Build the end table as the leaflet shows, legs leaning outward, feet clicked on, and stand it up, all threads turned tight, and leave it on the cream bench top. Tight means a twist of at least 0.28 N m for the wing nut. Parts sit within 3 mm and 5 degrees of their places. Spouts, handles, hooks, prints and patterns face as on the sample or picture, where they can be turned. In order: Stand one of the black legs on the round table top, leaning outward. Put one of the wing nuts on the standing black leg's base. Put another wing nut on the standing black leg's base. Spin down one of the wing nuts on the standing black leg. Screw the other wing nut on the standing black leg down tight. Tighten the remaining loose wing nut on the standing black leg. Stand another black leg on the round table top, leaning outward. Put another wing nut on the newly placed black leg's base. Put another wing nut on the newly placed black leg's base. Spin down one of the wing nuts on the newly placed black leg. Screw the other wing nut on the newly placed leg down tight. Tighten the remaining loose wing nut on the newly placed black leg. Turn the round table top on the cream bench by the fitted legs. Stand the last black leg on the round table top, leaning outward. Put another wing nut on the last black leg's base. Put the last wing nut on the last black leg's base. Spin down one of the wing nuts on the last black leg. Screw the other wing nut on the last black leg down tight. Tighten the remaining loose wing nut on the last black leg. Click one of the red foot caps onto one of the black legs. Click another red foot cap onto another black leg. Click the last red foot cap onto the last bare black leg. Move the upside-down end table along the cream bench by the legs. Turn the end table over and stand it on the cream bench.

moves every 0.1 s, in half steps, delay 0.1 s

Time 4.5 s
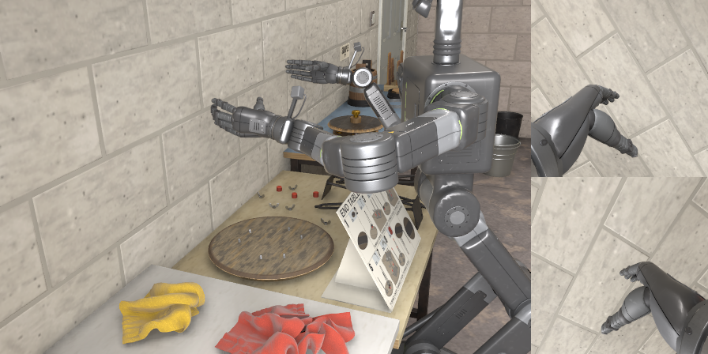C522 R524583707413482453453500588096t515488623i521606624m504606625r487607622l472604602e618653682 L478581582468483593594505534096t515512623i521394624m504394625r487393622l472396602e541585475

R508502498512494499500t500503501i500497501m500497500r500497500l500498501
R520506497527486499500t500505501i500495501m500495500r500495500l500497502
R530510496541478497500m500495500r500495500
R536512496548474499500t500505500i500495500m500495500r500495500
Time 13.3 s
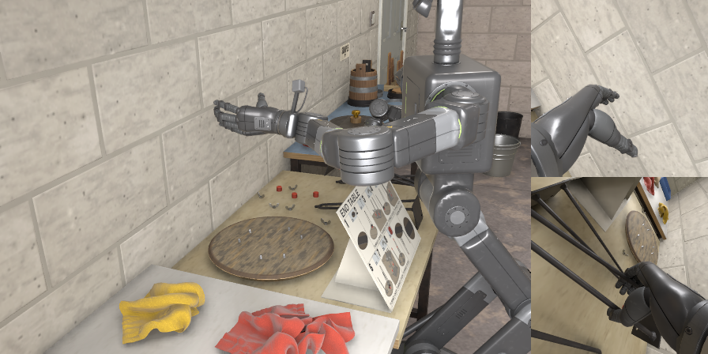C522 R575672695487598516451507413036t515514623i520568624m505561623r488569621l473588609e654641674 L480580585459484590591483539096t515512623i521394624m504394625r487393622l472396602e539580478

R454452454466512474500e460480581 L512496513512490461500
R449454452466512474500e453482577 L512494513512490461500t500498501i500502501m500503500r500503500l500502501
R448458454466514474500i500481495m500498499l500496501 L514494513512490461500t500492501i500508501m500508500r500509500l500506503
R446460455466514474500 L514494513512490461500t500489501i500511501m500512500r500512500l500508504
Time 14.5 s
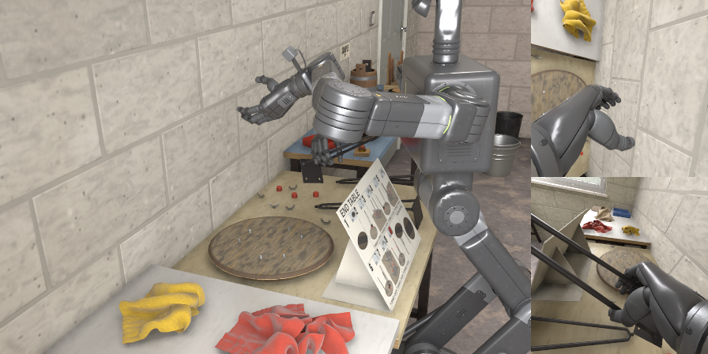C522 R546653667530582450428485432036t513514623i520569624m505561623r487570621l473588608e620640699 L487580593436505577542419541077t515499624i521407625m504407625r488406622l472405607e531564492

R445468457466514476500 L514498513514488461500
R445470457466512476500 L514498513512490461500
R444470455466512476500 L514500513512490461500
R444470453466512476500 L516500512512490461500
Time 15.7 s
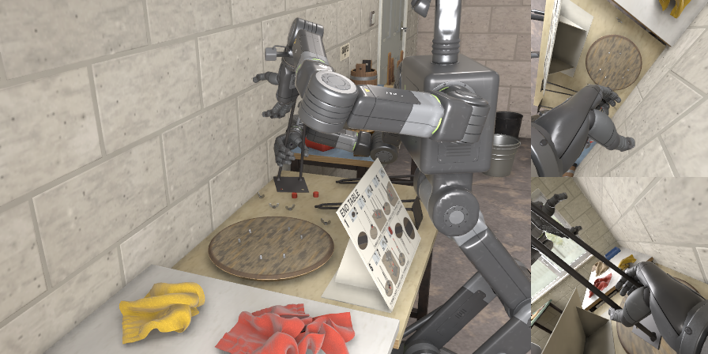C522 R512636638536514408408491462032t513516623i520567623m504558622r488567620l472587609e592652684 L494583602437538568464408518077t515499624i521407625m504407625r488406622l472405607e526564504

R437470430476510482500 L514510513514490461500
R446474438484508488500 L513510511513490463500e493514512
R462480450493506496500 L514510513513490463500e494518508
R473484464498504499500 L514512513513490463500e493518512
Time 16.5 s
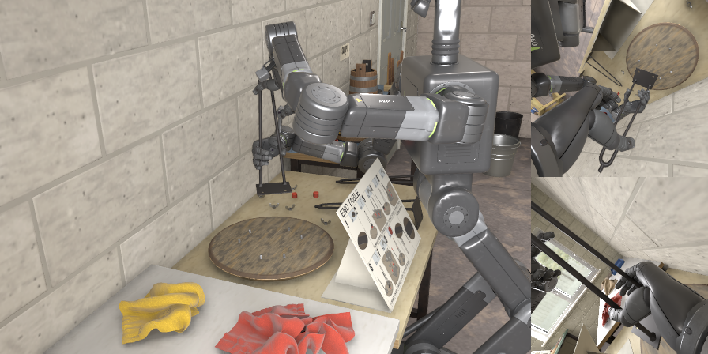C522 R499631623531498405405496469031t514516623i520566623m505558622r487566620l472586609e582654675 L499589607450555567424435498077t515499624i521407625m504407625r488406622l472405607e523573508

L513516511513490463500
R501494498 L513516511513490463500
L513516511513490463500
L513516511512490461500e497532505
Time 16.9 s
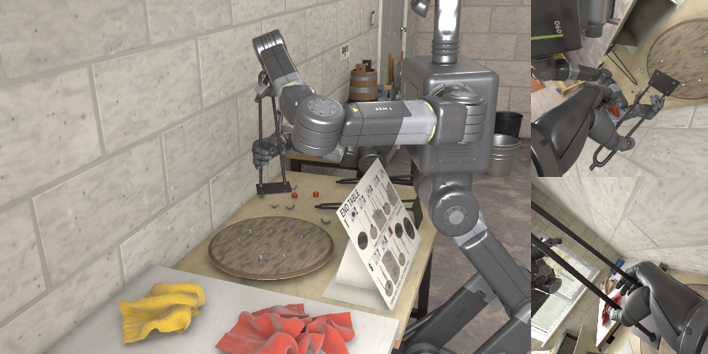C522 R499631624531498405405496469032t514516623i520567623m505558622r487566620l472586609e582654675 L502593610462561570410459486077t515499624i521407625m504407625r488406622l472405607e522580509

L511516511512488461500e500532500
L511516509513490463500
L510514508512492470500
R503496497502500501500 L510512506510494475500
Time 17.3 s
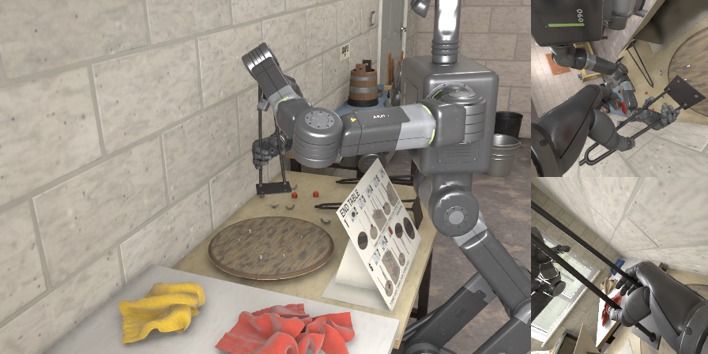C522 R499631624531498405405496469032t514516623i520567623m505558622r487566620l472586609e582654675 L504596612472563572404484478077t515499624i521407625m504407625r488406622l472405607e522586510

L507506504
L504500501502498493500
hold
hold
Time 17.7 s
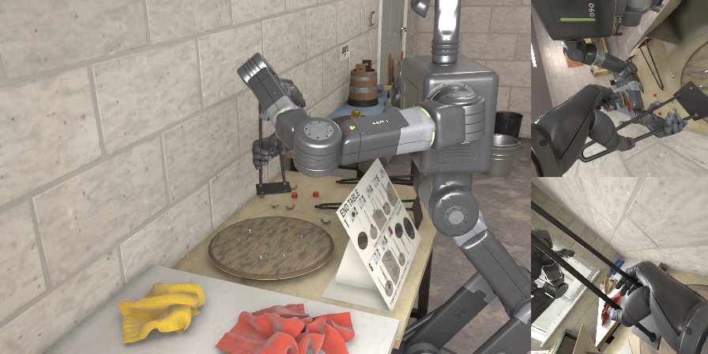C522 R499631623531499405405496469032t514516623i520567623m505558622r487566620l472586609e582654675 L504597613476564573403491476077t515499624i521407625m504407625r488406622l472405607e522589510

hold
hold
R504494499 L505496496
R504492499 L507496496
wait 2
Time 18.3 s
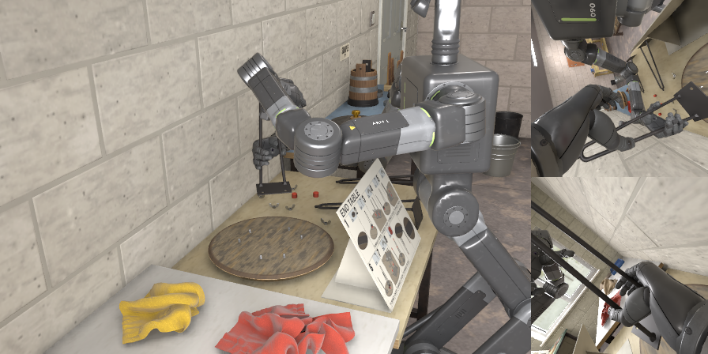C522 R499630624531499405405496469032t514516623i520567623m505558622r487566620l472586609e583654675 L505597613476564573403491476077t515499624i521407625m504407625r488406622l472405607e522589510

R503494497
hold
L501498498
L498506507
L494518516500502500500
L490532530499504498500
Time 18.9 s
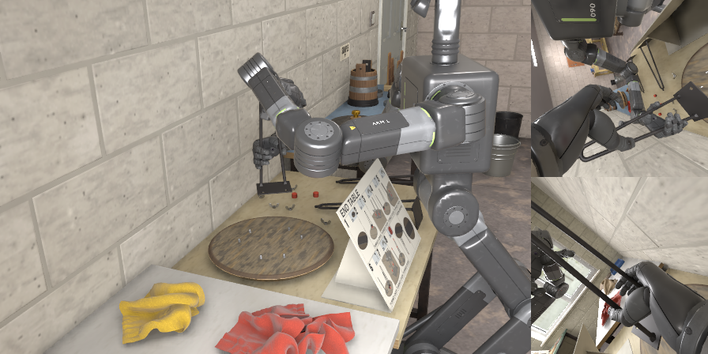C522 R499630623531499405405496469032t514516623i520567623m505558622r487566620l472586609e583654675 L504598614476564573403491476077t515499624i521407625m504407625r488406622l472405607e522589511

L485540537499506498500
L483544542499506498500e492514548
L481548545499506498500
L483546544499506498500
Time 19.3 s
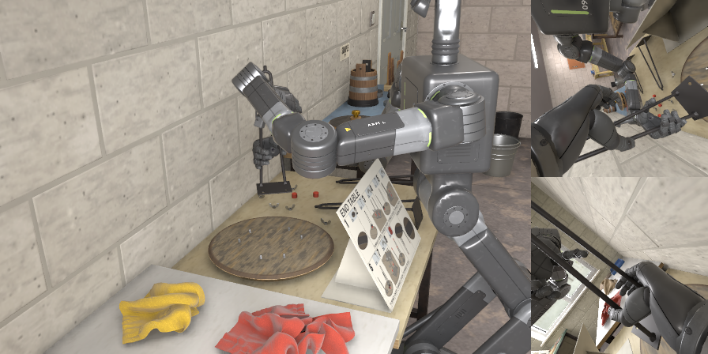C522 R499630623531498405405496469032t514516623i520567623m505558622r487566620l472586609e583654675 L501607622480565574402493480077t515499624i521407625m504407625r488406622l472405607e521593520

Rt506537490i501485497r500498500l501496501 L486546545
L489540542
L492534538t500497500i500502500m500502500r500502500l501508502
L495524528t500491500i500507500m500508500r500508500l501513502
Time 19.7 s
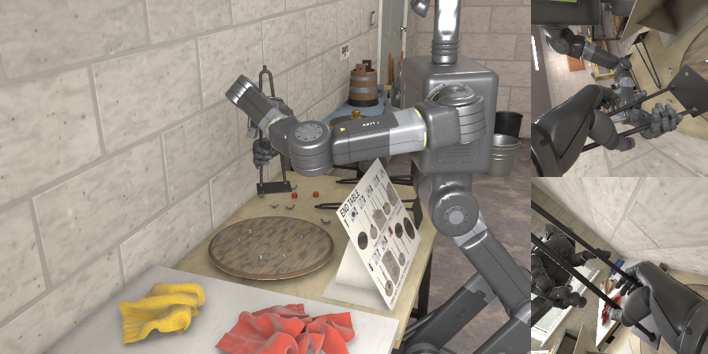C522 R499630624531499405405496469032t516516623i521567624m505558622r487566620l472586609e583654675 L498616631482565574402494482076t515499624i521407625m504407625r488407622l472408608e521596530

Rr500497500l501497500 L497516519t500487500i500512500m500512500r500512500l500516501
L501508510t500488500i500511500m500512500r500512500l500512500
L501502502t500489500i500511500m500512500r500512500l500512500
Ri499485497r500496499l501496501 Lt500490500i500512500m500512500r500512500l500512500
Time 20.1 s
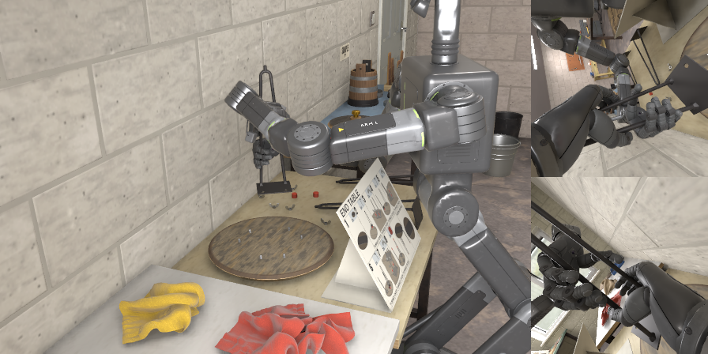C522 R499630623531499405405496469032t515516623i521567624m505558622r487567621l473586608e583654675 L497618634482565574402493482051t515486624i521420626m504420625r488420622l473425609e521597533

L503498497500502500500t500504500i500512500m500512500r500512500l500511500
Li500509500m500512500r500512500l500496500
Lt499500500i500502500m500509500r500509500l500496500
R504494499501498502500 Lt501480497i500505498m500500498r500502500l500499500
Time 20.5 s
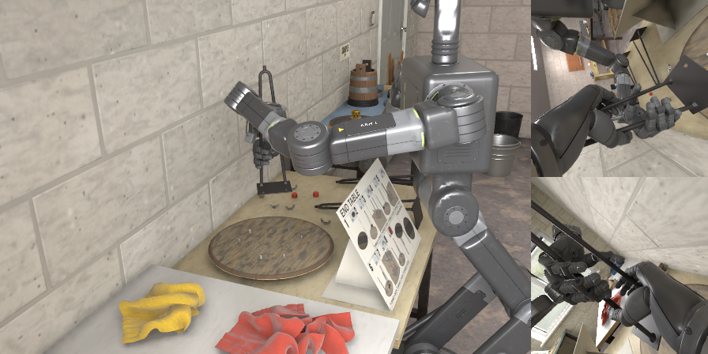C522 R499630623531498405405496469032t516516623i521568624m505558622r487566620l473585609e583654675 L497619634482565574402493482041t515489624i521430626m504436626r488435622l472431609e521597533

Lt502463492i500514496m500501497l500502500
R501494498 Lt504455484i499523492m500505496l500503500
Lt503461487r500499500l501503500
Lt503464488i500523493m500503499l501504499
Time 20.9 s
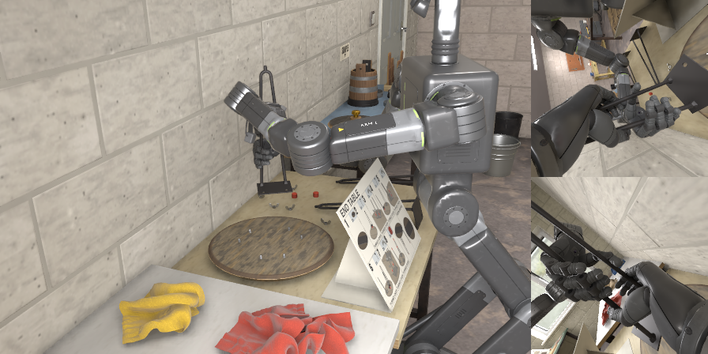C522 R500630623532498405405495468032t516516623i521568624m505558622r487565620l473585609e583654675 L497619634482565574402493482028t516478623i520430624m504440622r488436622l472431609e521597533

Li500521494
hold
hold
R503494497
hold
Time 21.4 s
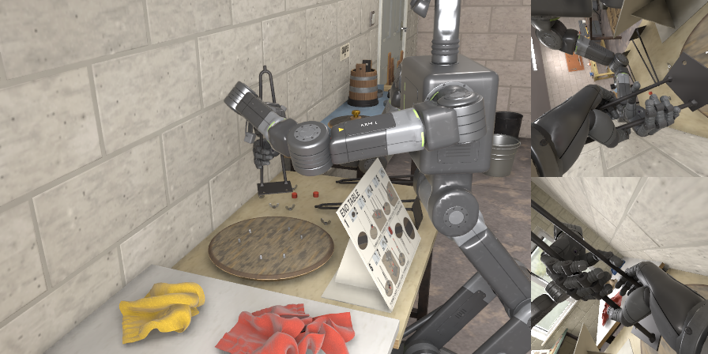C522 R500630623532498405405495469032t516516623i521568624m505558622r487565620l473585609e583654675 L497619634482564574402492482027t517478623i520431624m504442621r488435622l473434608e521597533

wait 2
Rt503535491i500485497l500498500
R498498501t501517497i500493499r500499500l500499500 Lt501465488l499502500
R499498502t501500500i500501500r500501500l500501500
R499496502t500499500m500501500
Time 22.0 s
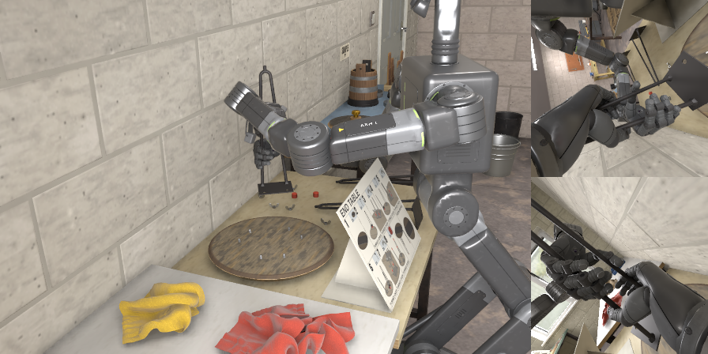C522 R500630623532498405405495469035t516514623i520568624m505558622r487566620l472585609e583654675 L497619634481564574402492482027t517478623i519431623m504442621r488435622l472434608e521597533

R499496502i500502500m500502500r500502500l500502500
R501498502502500499500t500501500i500502500m500503500r500503500l500502500
Rt501500500i500503500m500504500r500504500l500504500 Lt499465488i501520495
Rt500495500i500510501m500516502r500514501l500507499
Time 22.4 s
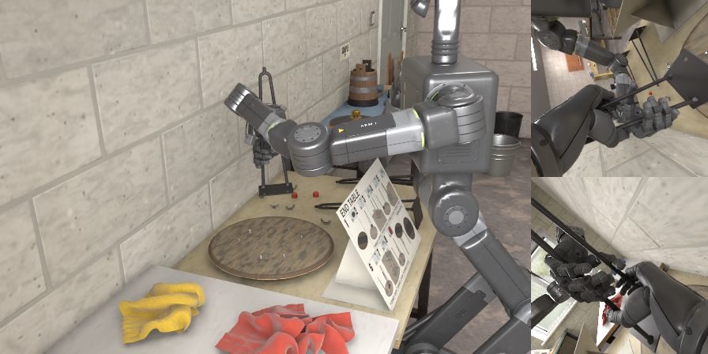C522 R500630623532498405405495468041t516510623i520571624m505561622r487568620l472588609e583654675 L497620634482564574402493482025t518477623i520432623m504442621r488435622l472434608e521598533

Rt500489500i500516501m500523503r500519501l500510497
Rt499483500i500519501m499526503r500521501l500511495 Li500516496l500502500
Rt499484499i500517500m499522501r500518500l500509496 Lt498469489i500513497
R501500498t499494500m499514500
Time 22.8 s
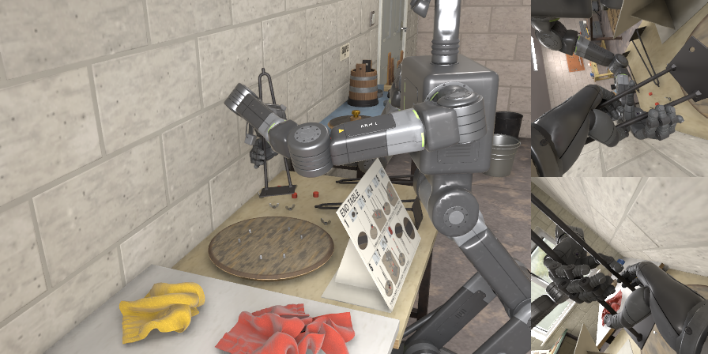C522 R499630624532498405405495469085t515492623i521593625m504591625r487594622l472601604e582654675 L497619634482564575402493482020t517475622i521436623m504442621r488435622l472435608e521598533

Rt500502501i500505500m500507500l500502499
Rt500505501l500499500
Rl500498501
Rl500497502
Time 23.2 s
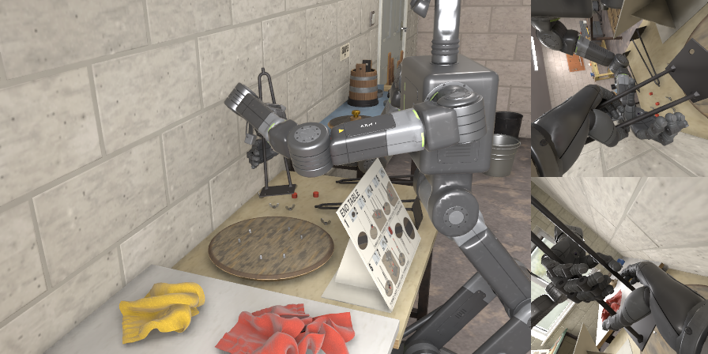C522 R499630624532499405405496468089t515494624i521598625m504598625r487599621l472602603e582654675 L497619634482564575402493482021t516475622i522436623m504442621r488435622l472435609e521598533

Rl500496502
Rl500498501 Li499513497l501501500
hold
Rl501500500
hold
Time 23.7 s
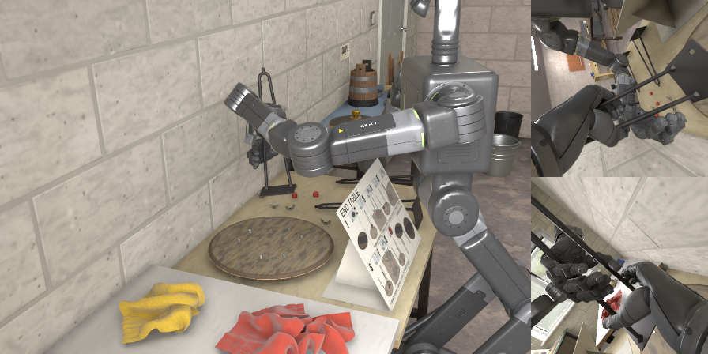C522 R499630624532499405405496468088t515495624i521598625m504598625r487599621l473598605e582654675 L497619634482564575402493482021t516475622i522436623m504442621r488435622l473435609e521598533

Rl500500501
hold
hold
R502498499
hold
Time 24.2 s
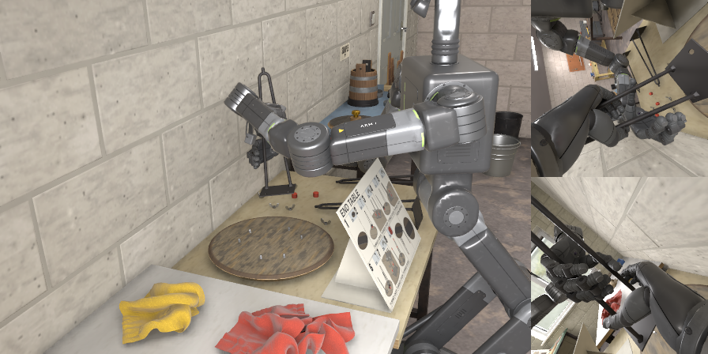C522 R499630624532499405405496468088t515495624i521598625m504598625r487599621l472597606e582654675 L497619634482564575402493482021t516475622i522436623m504442621r488435622l473435609e521598533

hold
R501496504
R500496515
R496498530
R491498544
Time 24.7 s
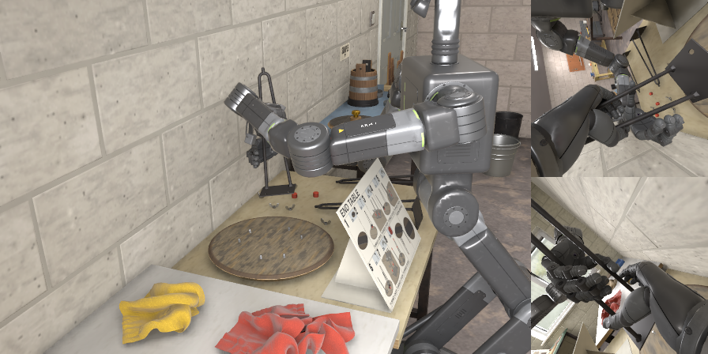C522 R498630628532499405405496468088t515495624i521598625m504598625r487599621l472597606e582653676 L497619634482564575402493482021t516475622i522436623m504442621r488435622l473435609e521598533

R491498558
R499498571
R525498562 L502488483498498501500
R558498536 L500482461498496501500
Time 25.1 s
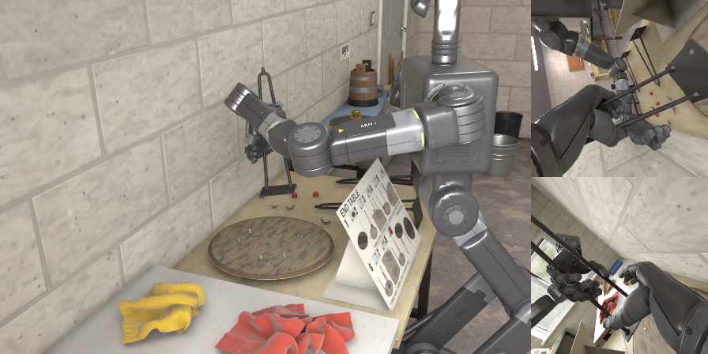C522 R498631639531498405405496469088t515495624i521598625m504598625r487599621l472597606e582651681 L497619634482564575402493482021t516475622i522436623m504442621r488435622l473435609e521598532

R575498510 L489482445498486501500l500502500
R572496497 L475494447498474501500
R548496495 L461504463498464501500
R524498498 L452518482498460501500
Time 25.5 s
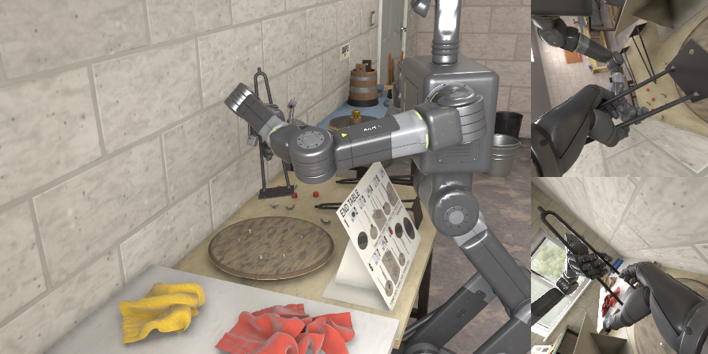C522 R511630640531499405405496469088t515495624i521598625m504598625r487599621l472597606e593653683 L492618625471564571406492468021t516475622i522436623m504442621r488435622l473436609e521599522

L448526498498460501500e503502482
L448532506498458501500e500500494
L449530510498458501500
L451530511498458501500
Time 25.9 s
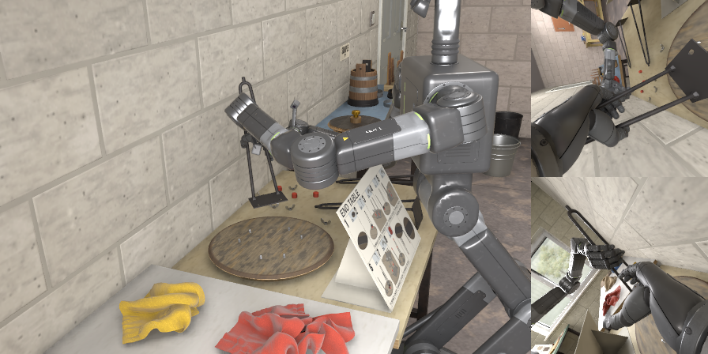C522 R511631641532499405405496469088t515495624i521598625m504598625r487599621l472597606e594653683 L481625626453564560418492444021t516475622i522436623m504442621r488435622l473436609e522600520

L450534514498458501500
L451534518499458502500
L450534520499458502500e495492526
L450534520499458502500e494488533
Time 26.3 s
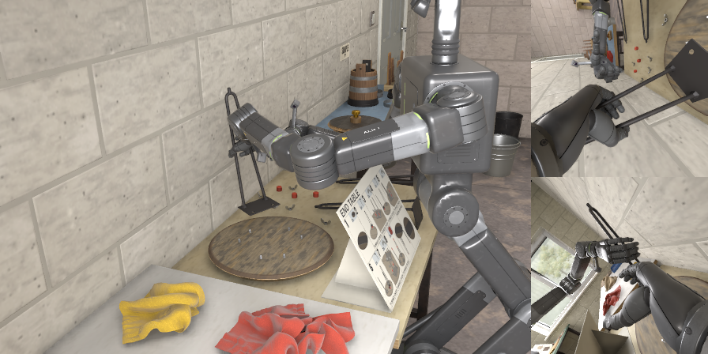C522 R511631641532499405405496468088t515495624i521598625m504598625r487599621l472597606e594653683 L468634629436564542439491421021t516474622i522436623m504442621r488435622l473436609e522601523

L447536519498458501500e496490538
L449544518498458501500e498496546
L459552516498466501500e501506548
L472558510499476502500e505516540
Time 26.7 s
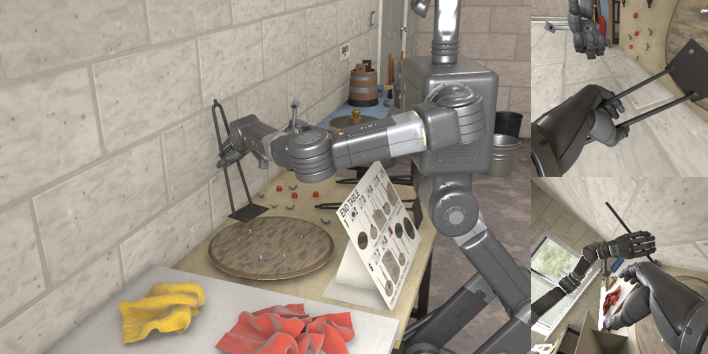C522 R511631641532499405405496468088t515495624i521598625m504598625r487599621l472597606e594653683 L459642632427563526458490410021t516474622i522436623m504442621r488435622l473436609e521601531

L486550504500486500500e505520528
L496540499e505518517
L502520499e503512512
Le502504506
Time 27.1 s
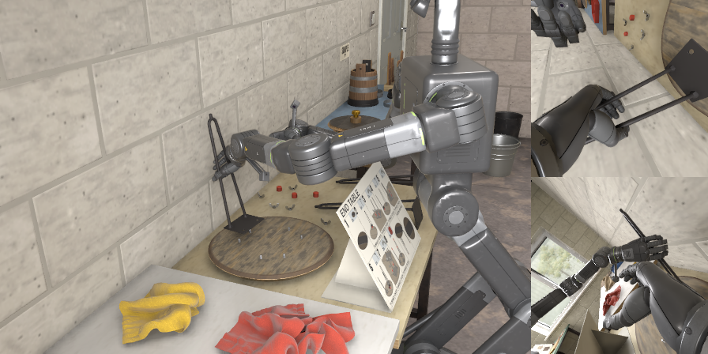C522 R511631641532499405405496468088t515495624i521598625m504598625r487599621l472597606e594653683 L457652632426563522464490407021t516474622i522436623m504442621r488435622l473436609e522604535

Lt499470489i499512497l499501500
hold
hold
hold
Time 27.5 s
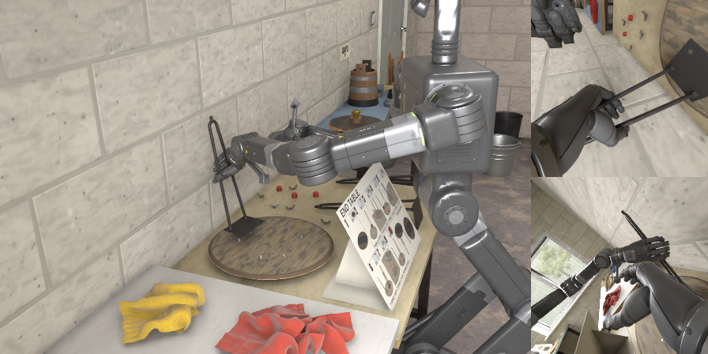C522 R511631641532499405405496468088t515495624i521598625m504598625r487599621l472597606e594653683 L457652632425563522464490407020t516474622i521435623m504442621r488435622l473436609e522605535

hold
L503492497
L503490497
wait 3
L503496497499496498500
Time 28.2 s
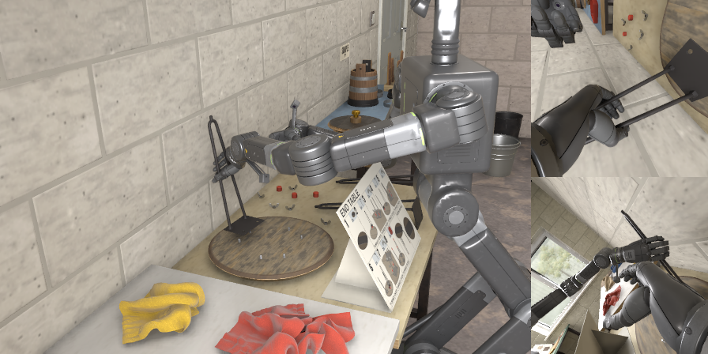C522 R511631641532499405405496468088t515495624i521598625m504598625r487599621l472597606e594653683 L457652632425563522464490407020t516474622i521435623m504442621r488435622l473436609e522604535

L501498498498494499500
L499500496498490501500
L497502497497488503500
L498504494497486503500
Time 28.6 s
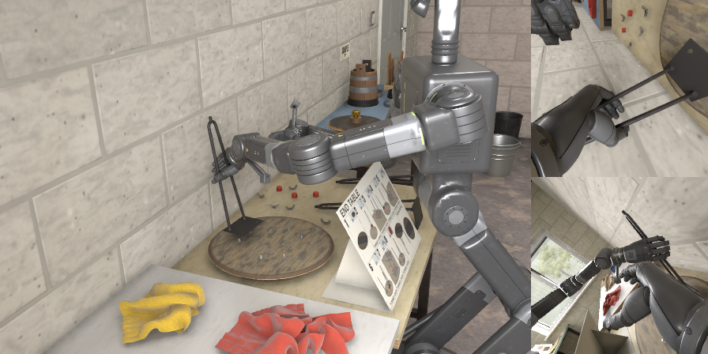C522 R511631641532499405405496468088t515495624i521598625m504598625r487599621l472597606e594653683 L456653632423562517470488405020t516474622i521435623m504442621r488435622l473436609e522604536

L499504496497488503500
L499502496497488503500
L499502496499488502500
L499500496499488502500t499471490i500513498
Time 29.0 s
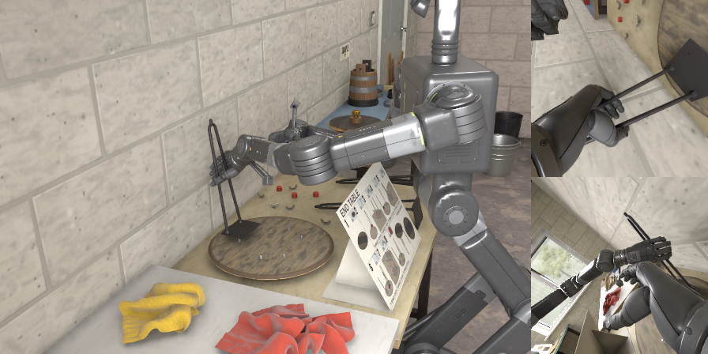C522 R511631641532499405405496468088t515495624i521598625m504598625r487599621l472597606e594653683 L454655631420560509479486403020t516474622i521435623m504442621r488435622l473436609e523606537

L499500496499490502500
L501498496
L503496495498496501500
L503494497i499516496
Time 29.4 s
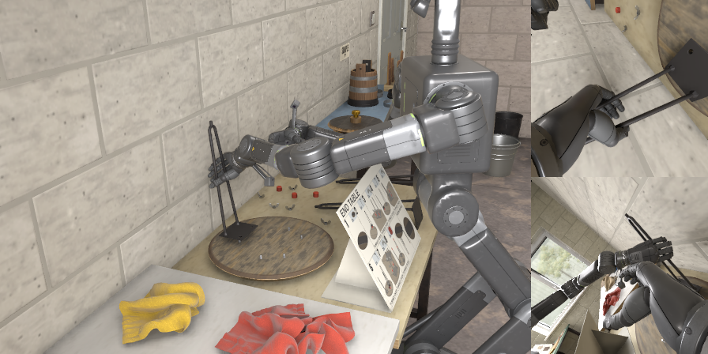C522 R511631641532499405405496468088t515495624i521598625m504598625r487599621l472597606e594653683 L454656631419558505483484403021t516474622i522433624m504442621r488435622l473436609e524607538

hold
hold
hold
L506492498501500498500
Lt499471491i499514497l501501499
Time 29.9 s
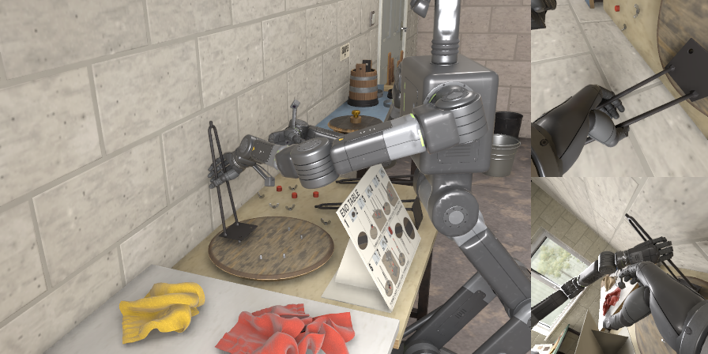C522 R511631641532499405405496468088t515495624i521598625m504598625r487599621l472597606e594653683 L454656631419558505483484403021t516474622i522434624m504442621r488435622l473436609e524608538

hold
L503494497
Lt499471490l500502500
L501494498
L501494498500498500500
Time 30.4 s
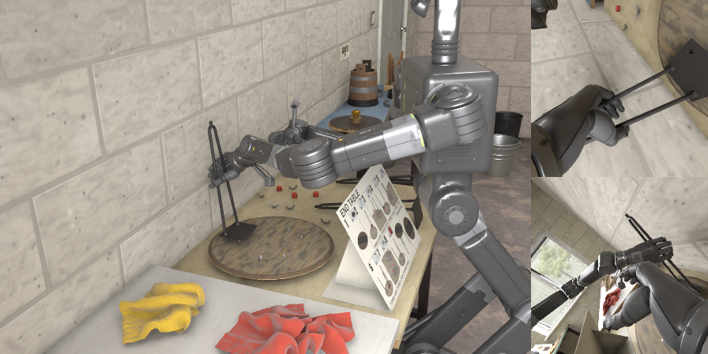C522 R511631641532499405405496468088t515495624i521598625m504598625r487599621l472597606e594653683 L454656631419558505483485403021t516474622i522434624m504442621r488435622l474437608e524608538

L499494498
Ll499500500
L502494499
hold
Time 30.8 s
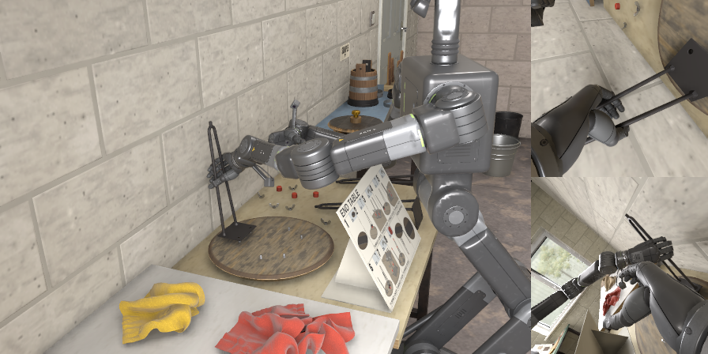C522 R511631641532499405405496468088t515495624i521598625m504598625r487599621l472597606e594653683 L453656631418558504484485402021t516474622i522434624m504442621r488435622l473437608e524608539

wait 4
L503494497
L505496496499498498500
L505500496
L506502498
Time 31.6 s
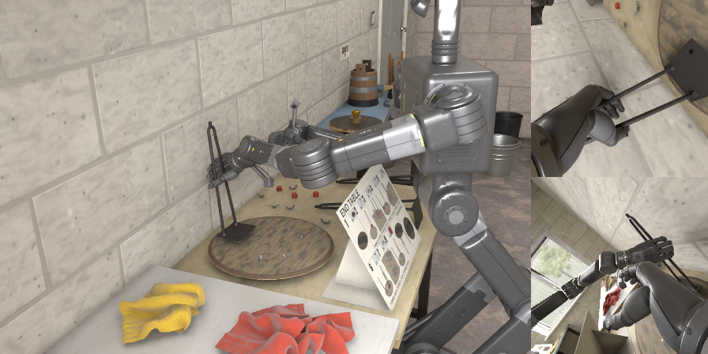C522 R511631641532499405405496468088t515495624i521598625m504598625r487599621l472597606e594653683 L453656631418558503485485402021t516474622i522434624m504442621r488435622l473437608e524608539

L503502497
L503502497
L503504497
L506506498
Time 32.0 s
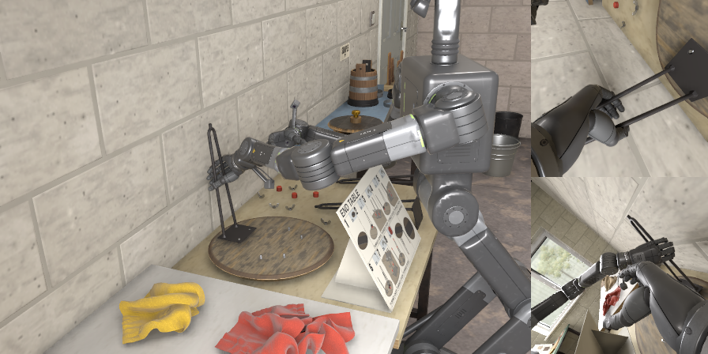C522 R511631641532499405405496468088t515495624i521598625m504598625r487599621l472597606e594653683 L453658630418558503485485402021t516474622i522434624m504442621r488435622l473437608e524609539

L506506498
L506504498
L503506497
L503510495
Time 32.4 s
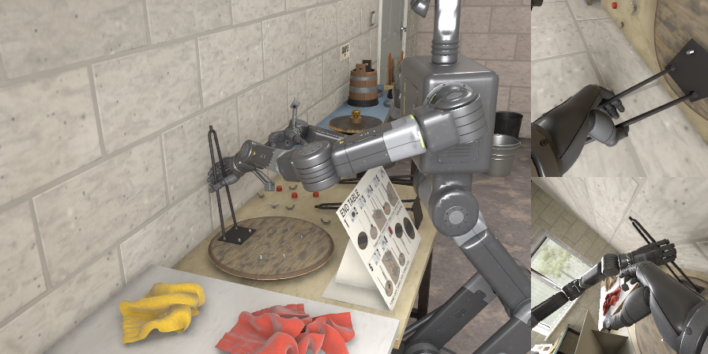C522 R511631641532499405405496468088t515495624i521598625m504598625r487599621l472597606e594653683 L453659631418557503485485402021t515474622i522434624m504442621r488435622l473436608e525610540

L500514494499498498500
L501494498499500498500
L500494494
hold
